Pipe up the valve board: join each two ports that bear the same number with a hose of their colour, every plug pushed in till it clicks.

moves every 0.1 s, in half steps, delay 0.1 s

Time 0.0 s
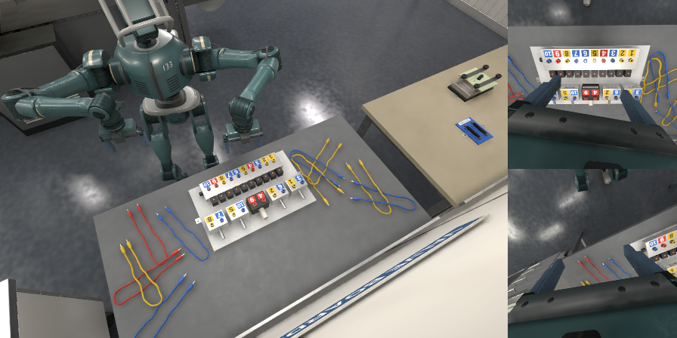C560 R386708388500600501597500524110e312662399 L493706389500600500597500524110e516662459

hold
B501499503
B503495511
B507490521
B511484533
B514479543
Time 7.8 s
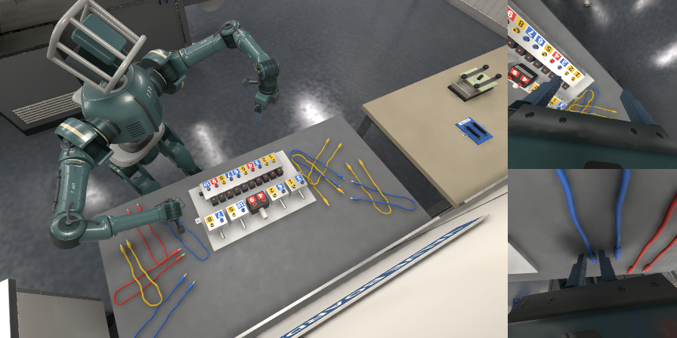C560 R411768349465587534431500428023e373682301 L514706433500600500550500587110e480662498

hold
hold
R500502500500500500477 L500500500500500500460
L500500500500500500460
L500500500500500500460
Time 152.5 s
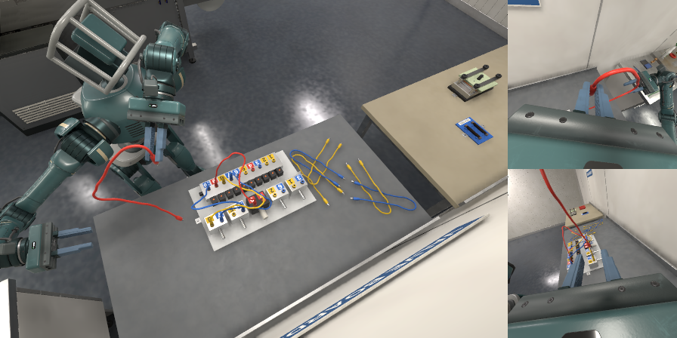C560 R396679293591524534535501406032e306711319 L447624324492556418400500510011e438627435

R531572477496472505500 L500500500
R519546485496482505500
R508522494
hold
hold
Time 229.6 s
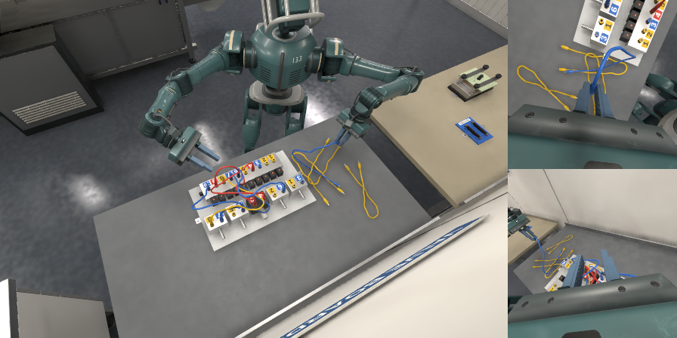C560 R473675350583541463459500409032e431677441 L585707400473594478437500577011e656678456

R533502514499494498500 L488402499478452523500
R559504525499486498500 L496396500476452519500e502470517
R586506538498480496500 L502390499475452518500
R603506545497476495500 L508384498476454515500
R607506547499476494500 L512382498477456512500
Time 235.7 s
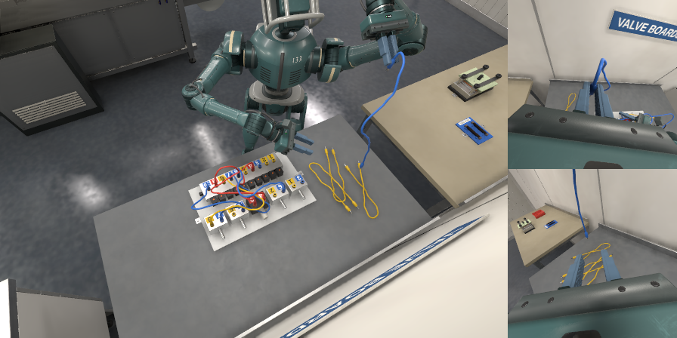C560 R557691379590539482481500402032e445683433 L596618400524551417404500472011e638639459

R616550518503522510500
R618552517503522510500e608416495
R615552507502518508500e624426502
R607550497501514506500
R584542487
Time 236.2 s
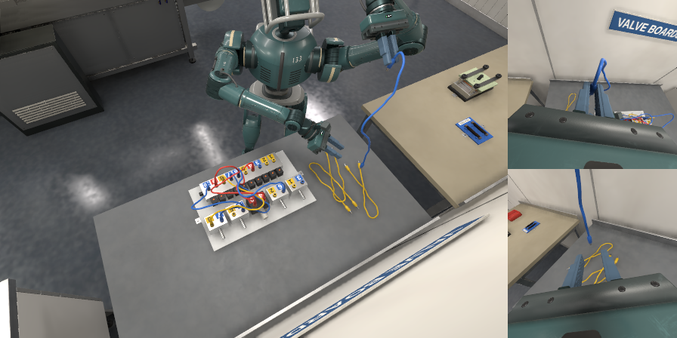C560 R587705383583546469465500406032e470666430 L596618400524550417404500472011e638639459

R560532484501506502500
R533520485500504500500
R516508492
hold
hold
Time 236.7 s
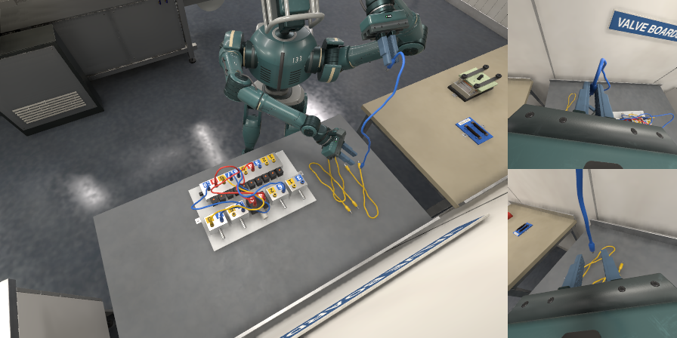C560 R598711380582547466462500408032e487668430 L596618400524550417404500472011e638639459

hold
R517506493
R532514488
R542520485
R541518483
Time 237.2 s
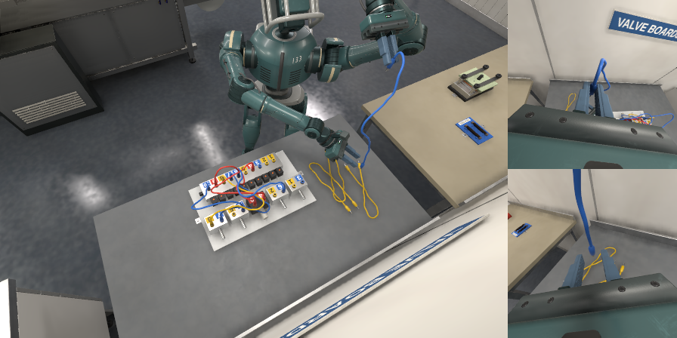C560 R602713378581547466462500408032e490672430 L596618400524551417404500472011e638639459

R532516488
R520512491
hold
hold
hold
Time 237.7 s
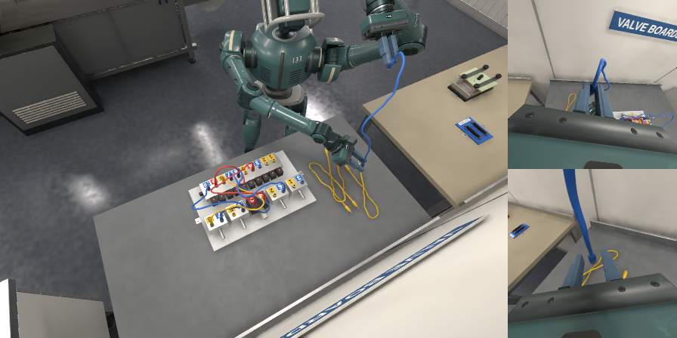C560 R609716376581547466462500408032e498680431 L596618400524551417404500472011e638639459

hold
R500500500500500500468
hold
hold
hold
hold
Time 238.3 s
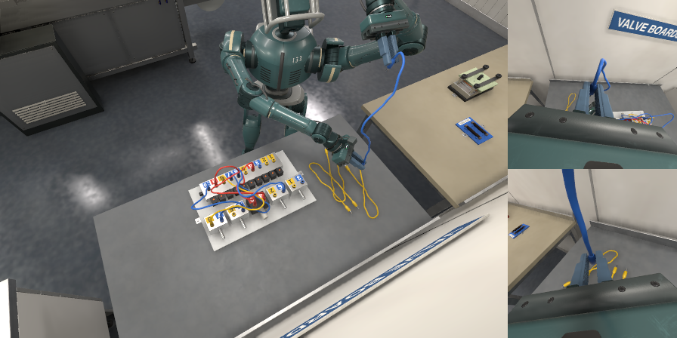C560 R608716376581547466461500408012e498680431 L596618400524550417404500472011e638639459

hold
R499496498 L500504500
R495474498 L503522496498502501500
R487448498500502500500 L508546494498504501500
R476416497500504500500 L515574490500508500500
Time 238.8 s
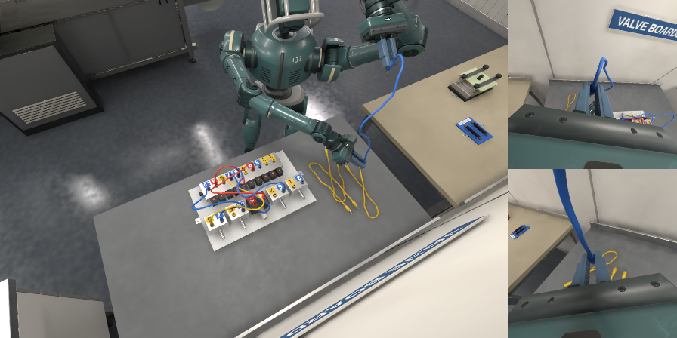C560 R608712376581547466461500408011e498679431 L596621400523550417404499473011e639640459

R465394498501506502500 L517596489500510500500
R444388493502510504500 L518608488500512500500
R426404492502514504500 L519610490500512500500e552574522
R400432487502518504500 L518610488502512499500e550572530
R383460485503522505500 L518610488502512499500e546574535
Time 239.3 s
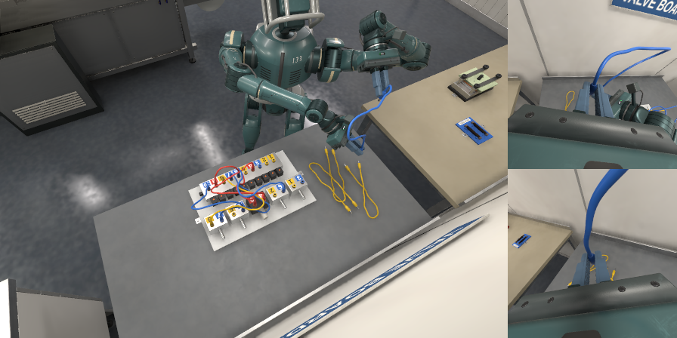C560 R594687374577549459453500412011e488660433 L601647397515550414402500482011e653657461

R373482484504524507500 L518610488500512500500e539574538
R372492485504524507500 L518610488500510500500
R372498485506524506500 L518606488500510500500
R372504485506524506500 L517596489500510500500
R382530488505522504500 L514574492500508500500
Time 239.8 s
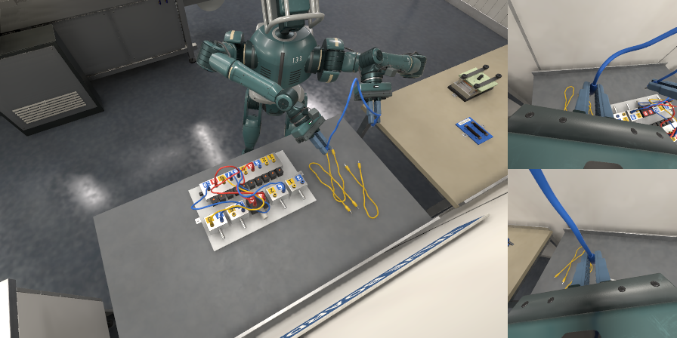C560 R557683369563555444434500425011e461643442 L606678393506550413400500493011e664679474

R406560493505520504500 L509548495
R448582500502514504500 L504524498502502499500
R489590506501508502500e530486502 L502508499
R516596512e520526474
R523598513e492572450
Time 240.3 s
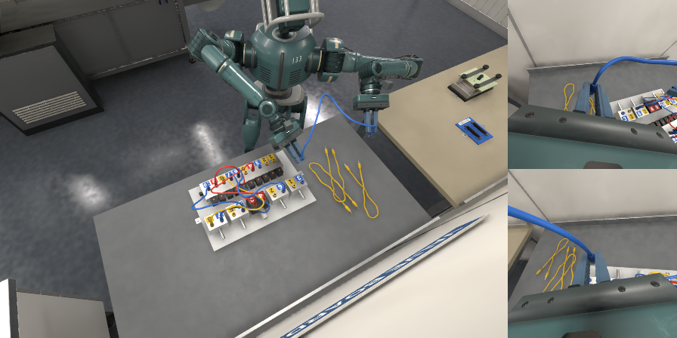C560 R545701370555557439426500432011e459639446 L607685393504550414400500496011e665682478

R524598512
R526602511
R530606514e502604453
R528606514e509602461
R524596512e512592471
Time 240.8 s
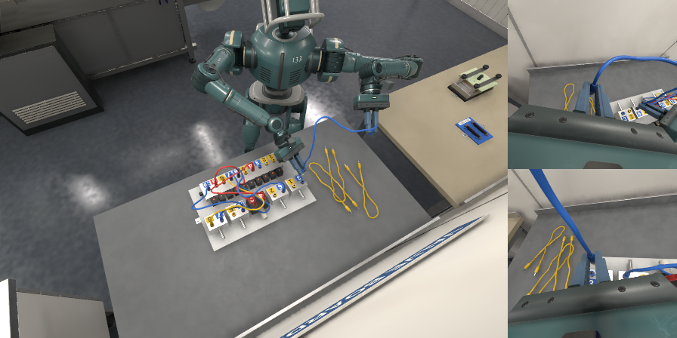C560 R552728374555557440426500432011e458662433 L607685393504550414400500496011e665682478

R518572508e513570482
R512546505
R506522503
R504508503
hold
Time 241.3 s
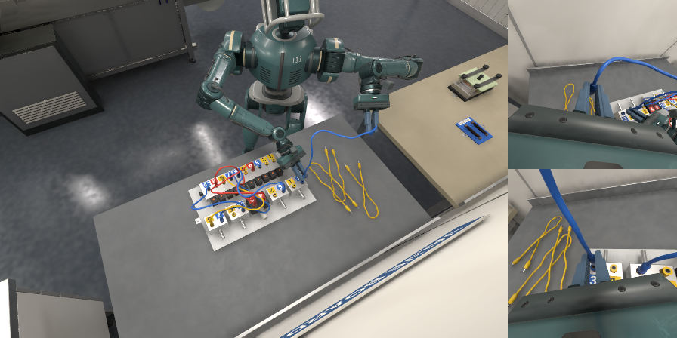C560 R556742376556557440426500432011e460678429 L607685393504550414400500496011e665683477

R500500500
hold
hold
R502504504499500503500
R506510506
R506512506
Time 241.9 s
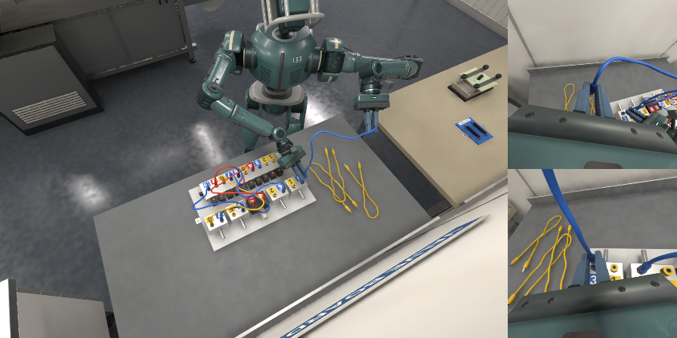C560 R556743376555558440426499432011e460678429 L607685393504550414400500496011e665682477

R503514501
R499514498
R500518500
R500522500501500502500
R500528500e510512497
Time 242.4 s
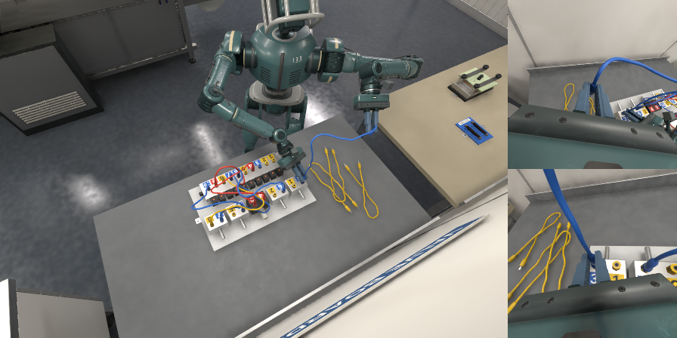C560 R557746376555557439426499432011e461682428 L607684393504550414400500496011e665682477

R500536500504500503500
R500540500506500503500
R499544498
R499550498
R500548500
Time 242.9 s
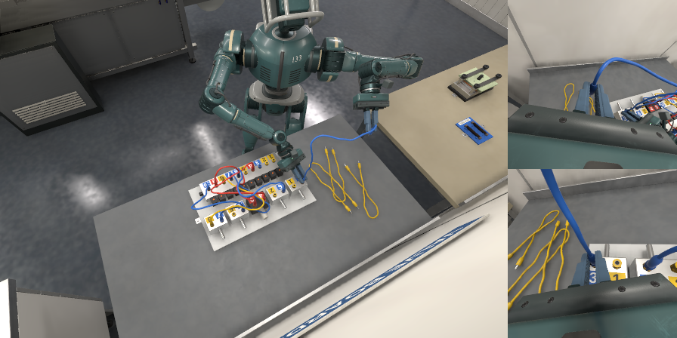C560 R557749376555557439426499432011e462684428 L607684393504550413400500496011e665682478

R499550498
R500540500
R500524500
R500510500505500504500
R498498501501500502500e504488500
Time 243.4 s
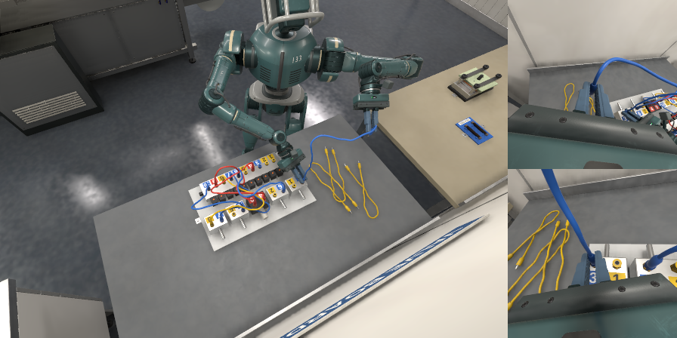C560 R557749376555558440427499432011e461684428 L607685393504550414400500496011e665682478

R498496501
hold
hold
hold
hold
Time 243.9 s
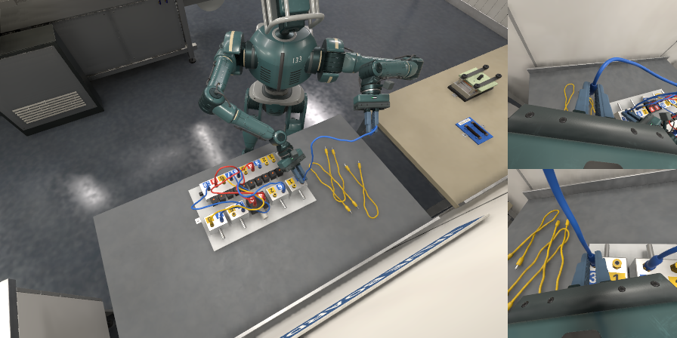C560 R557749376555558440427499432011e462683428 L607684393504550414400500496011e665682477

R498496501500500500512
R498498501
R497498504
R492496511
R486484516502500499500 L496500500
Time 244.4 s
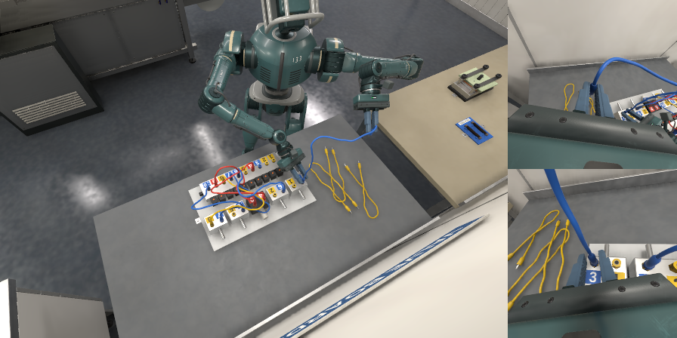C560 R557748377555558440427499432023e461683428 L607684393504550414400500496011e665682477

R476464519505500502500 L474500502500498500500
R470448516508500507500e485424515 L446498504
R468432508513500511500e502384524 L416498504500496500500e468442422
R468424499516498514500e522360538 L396498505500494500500e447424401
R467422493515496515500e527368547 L397498507500494500500
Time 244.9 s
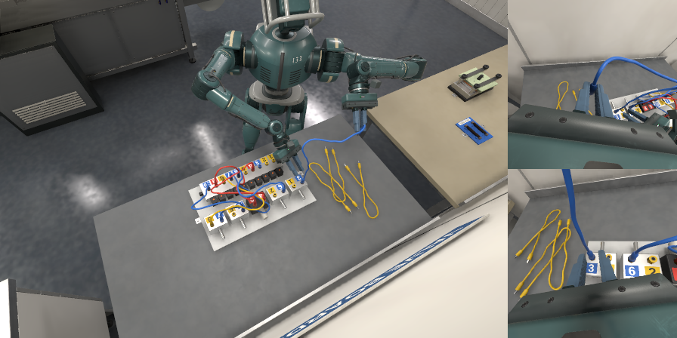C560 R549734380551566445427500432023e459660433 L591684394506550414400500493011e658671462

R467426488512496514500e506414540 L411498507500496500500
R467430486512494510500e471472522 L421498506501496502500
R462424484513492511500e448508509 L412498504501496502500
R450408479515488515500 L390498506500496500500
R442396476515484515500 L376498509500494500500
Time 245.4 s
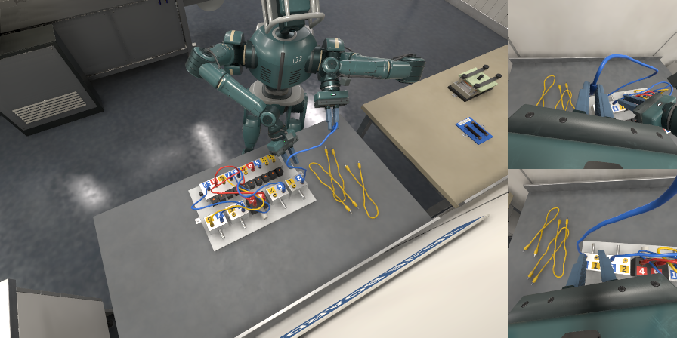C560 R539712375545577456431499428023e452651440 L567683395510550414401500488011e637656441

R438390477514480513500 L370496511500494500500e354428447
R432394475508474507500 L371496510500494500500e349414481
R425402474498466496500 L372496511498494501500e352420502
R419418475489460483500 L372500511500496500500e353444508
R419438480485456472500 L371506510500496500500e357474504
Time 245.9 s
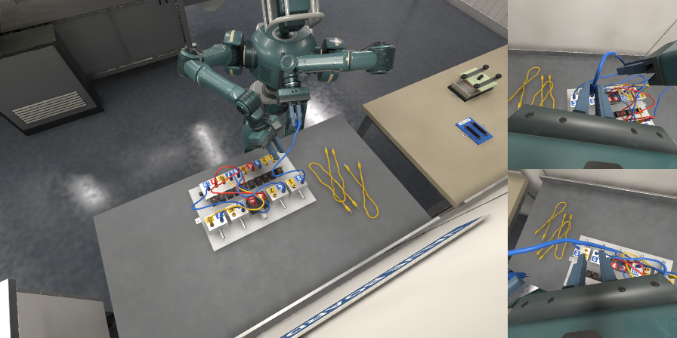C560 R522688369551580469448501415023e446654441 L538683397515550415402500482011e605640435

R425454483484454466500 L382528508500496500500e368504495
R433466488486454462500 L402560507500496500500e382528488
R439474492488456461500 L432592504500498500500e409542483
R443476494492458459500 L465612503e437552479
R451480497495466464500 L489622501e456556476
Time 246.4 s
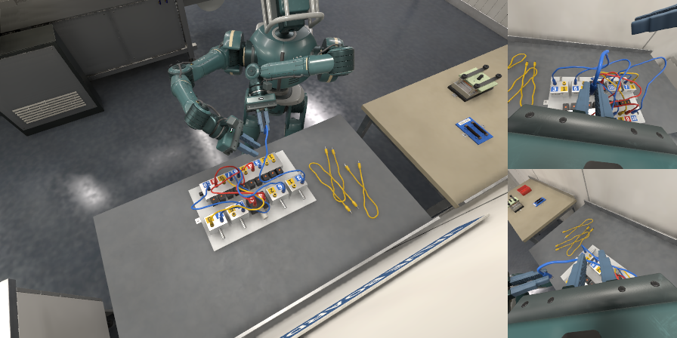C560 R502677366585552491489501401023e436671440 L512700399519550415402500478011e570645432

R465488498496476475500 L498622501
R482492500498486488500 L500620500501500502500
R494498501500494496500 L500618500e467574477
L500616500e468580478
L501610502
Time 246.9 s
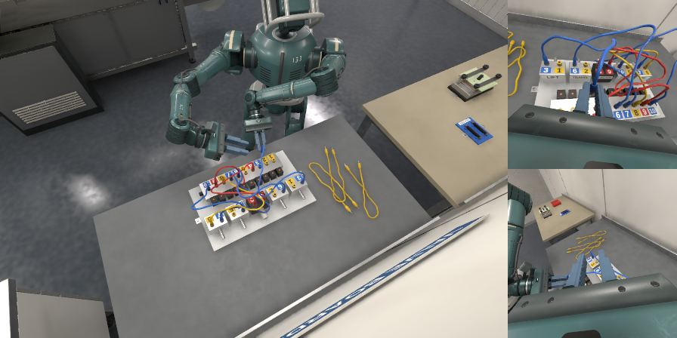C560 R497675366591541501501500400023e439674437 L512728399518550415402500478011e563658427

L499592503500500500500
L500564500
L500538500e498538492
L500516500e510530490
L500506500e511518492
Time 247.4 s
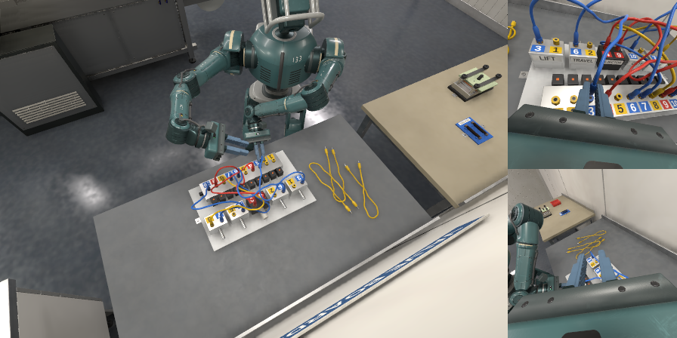C560 R497675366591541500501500400023e439674437 L512746399519550415402500478011e558673424

hold
hold
hold
hold
L496504497496500497500
L493508495493500495500
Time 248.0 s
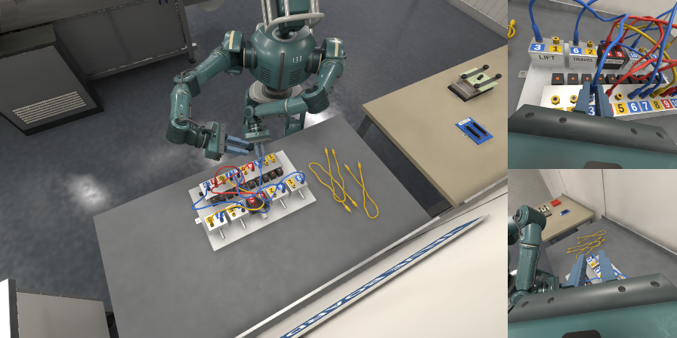C560 R497675365591541500501500400023e439674437 L512747399518550415402500478011e559676423

L494512497
L497512499
L500514500e501516497
L500518500e506522494
L500522500e508528494
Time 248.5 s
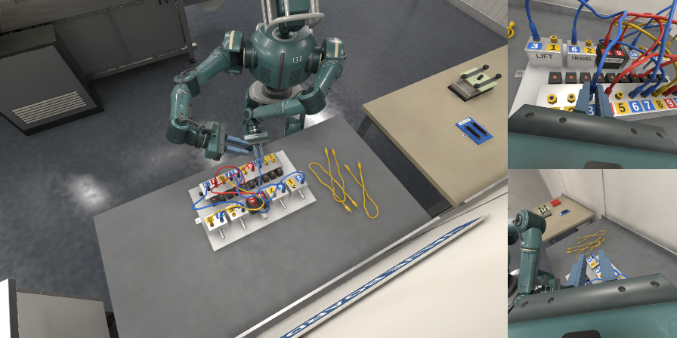C560 R497675366591541500501500400023e439674437 L511750398519547414402501479011e556680424

L500528500503500501500e508532494
R499500498 L500534500505500502500
L500536500507500501500
L502542499
L502538499
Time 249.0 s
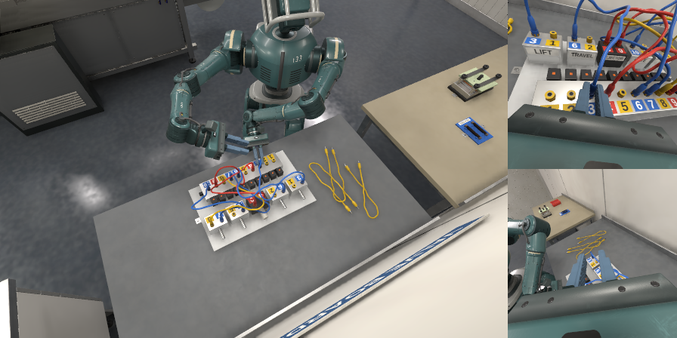C560 R497675366591541500501500400023e439674437 L511753398520546413402500478011e556685423

L502542499512502501500
L500544500
L500534500
L500522500512502501500
L500508500510502502500
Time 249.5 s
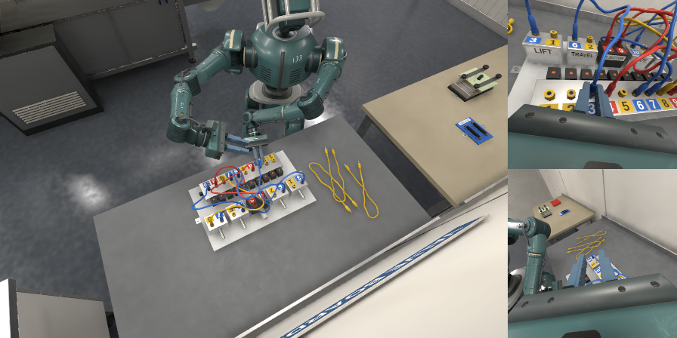C560 R497675366591541500501500400023e439674437 L511753398520544413403500478011e556685424

L500496500507502501500
L501494502
hold
hold
hold
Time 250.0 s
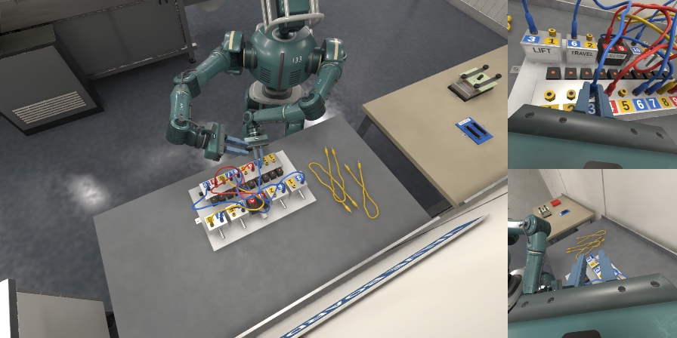C560 R497675365591541500501500400023e439674437 L511753398519547414402501479011e557684423

L499496503499500498510
L500496504
L497492515500500500500
L494486523501500502500
L493470529504500503500
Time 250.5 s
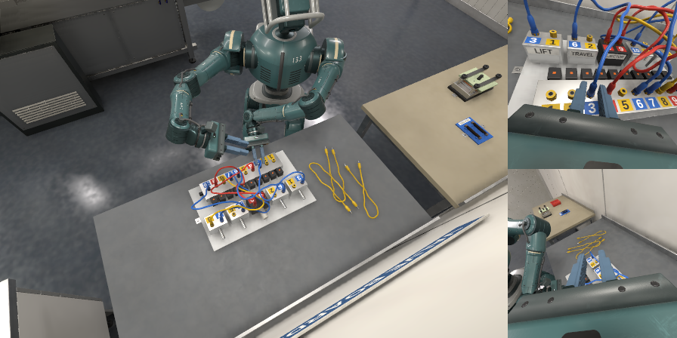C560 R497675365591541500501500400023e439674437 L511752399519547414402501479021e557684423

L494452531509500504500
L496430522515500503500
L496412514521504505500
L496394505522514504500
L496386502524522503500
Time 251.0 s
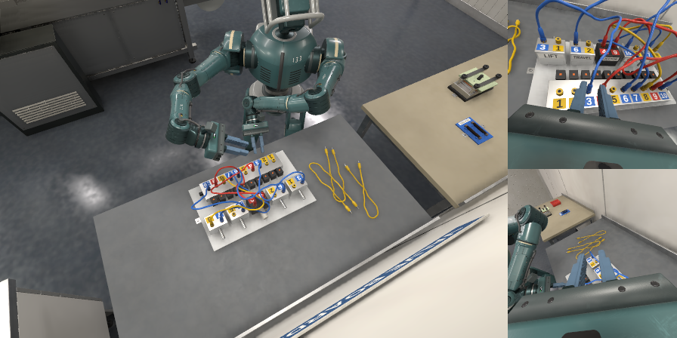C560 R497675365591541500501500400023e439674437 L509735406515558420402500481021e565671422

L496378500523530501500
L494376501523536501500e581432507
L496374500522538499500
L501378497521540498500
L521392489523546497500
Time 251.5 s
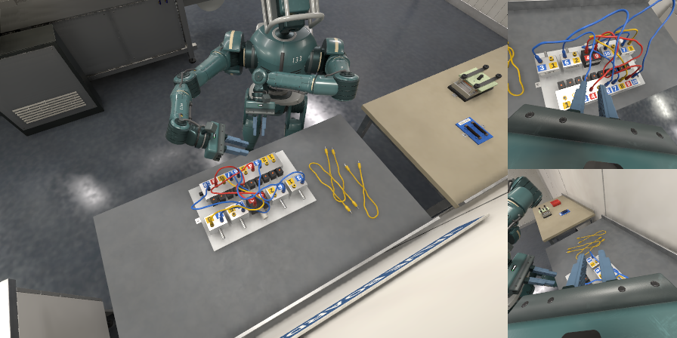C560 R497675365591541500501500400023e439674437 L508706406495573431400500507021e582658423

L543414479524550494500
L570448470522552490500
L587478463519554490500
L602498457518556488500
L609508453516556487500
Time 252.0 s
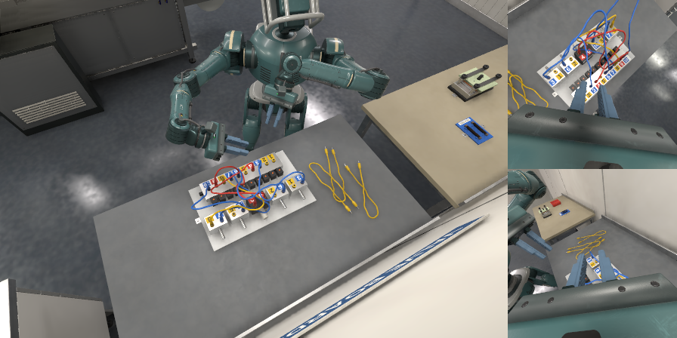C560 R497675365591541500500500400023e439674437 L521687401475586455413500549021e607659424

L613512453515556485500
L613512453514556484500
L615512452513556482500
L615512452510556481500
L612516456507556478500
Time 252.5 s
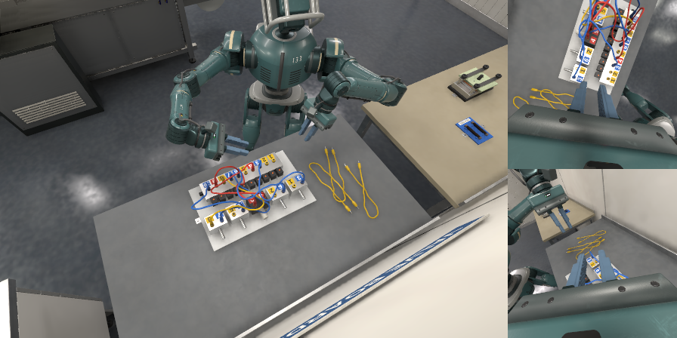C560 R497675365591541500500500400023e439674437 L553690387471594485451499587021e628671429

L611522457506556477500e513502507
L603530459505554475500e509490509
L596536460502554474500e504480507
L590542461499554473500e504484507
L587548463497554472500e505498504
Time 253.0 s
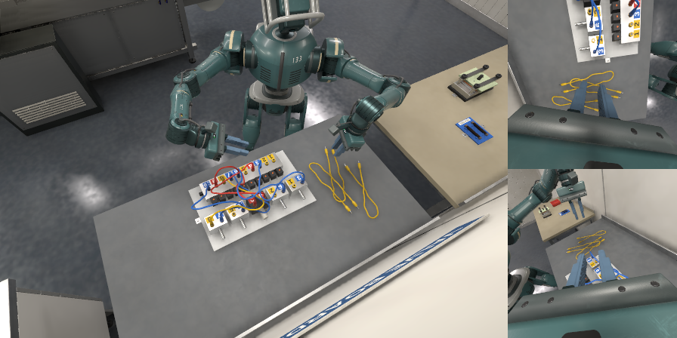C560 R497675365591541500500500400023e439674437 L578696378485599500494500600021e631670431

L580556464494552472500
L576564464491552471500
L570568465489552472500
L566572467488552473500
L562576467484550474500
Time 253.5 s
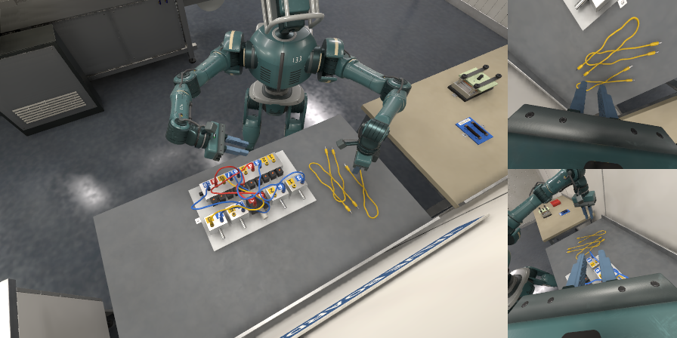C560 R497675365591541500501500400023e439674437 L601713367512599494544500590021e635675432

L560584468482550475500
L550596471481548476500
L540606474481546481500
L525612482483538484500
L514610488485530490500
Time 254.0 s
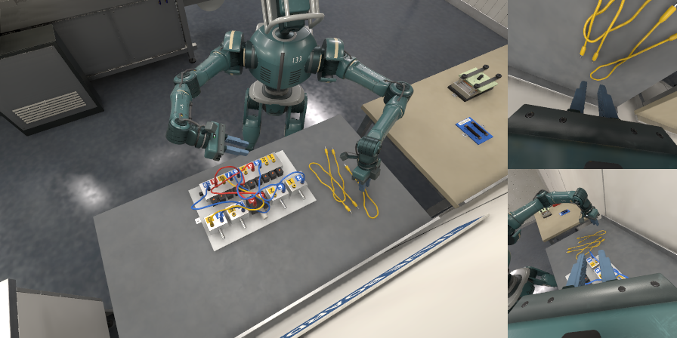C560 R497675365591541500501500400023e439674437 L614737360524593471578500563021e643685438

L503590494487522493500
L501568497491514496500
L497540499495508498500
L500520500
hold
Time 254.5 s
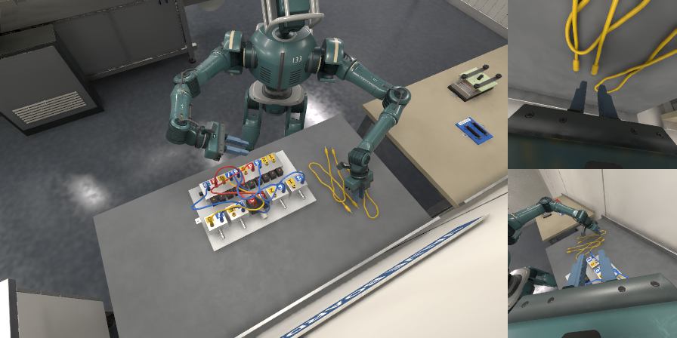C560 R497675365591541500501500400023e439674437 L615755359523589460586500551021e645691440

hold
hold
L501518497506496503500
L501540497513492507500
L499552498513492507500
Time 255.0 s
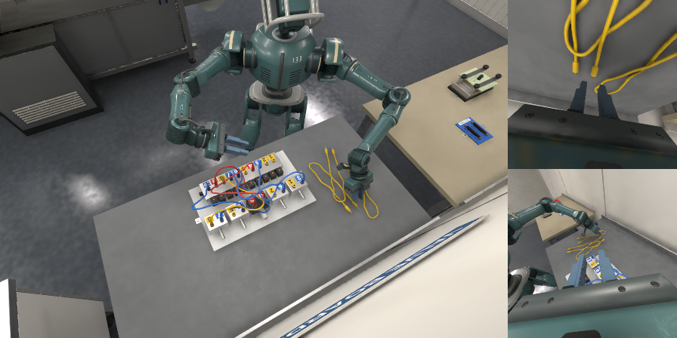C560 R497675366591541500501500400023e439674437 L615759359522590463585500552021e643693438

L499550498510494506500
L500538500
L500524500
hold
hold
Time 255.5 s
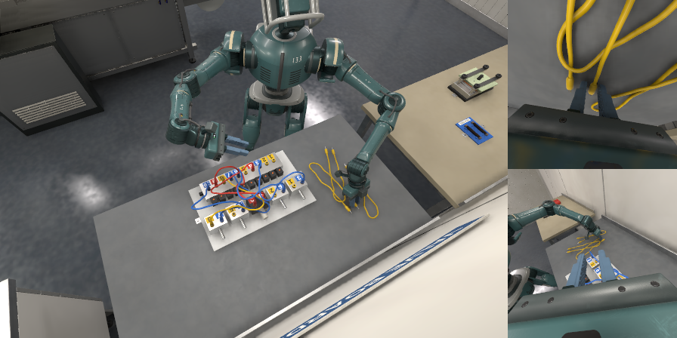C560 R497675365591541500501500400023e439674437 L615768358521593469584500555021e641696437

hold
R500500500500500500509 L500504500500500500479
hold
hold
hold
R501502497 L496502497
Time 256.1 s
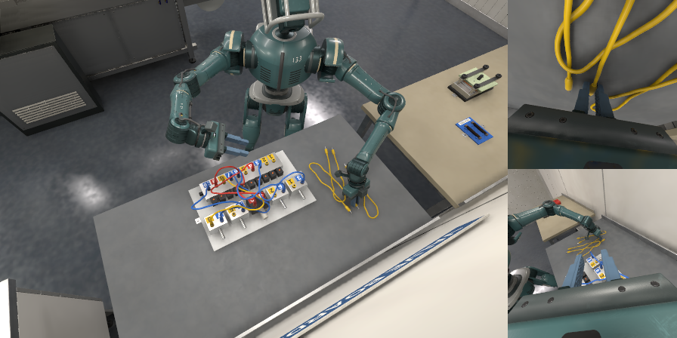C560 R497675366591541500501500400032e439674437 L615768359521593469583500555012e641696437

L496488497
L497472499501498502500
L496448509505490504500
L489438522508482507500
L479434534513470511500
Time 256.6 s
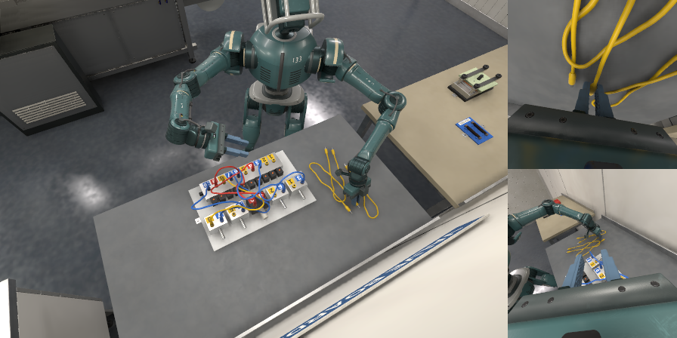C560 R497675365591541500500500400032e439674437 L614763359520593471582500557011e642694437

L472438542516458514500
L466440547518452517500
L464440551518450522500
L464438551515450524500
L464438551513450525500
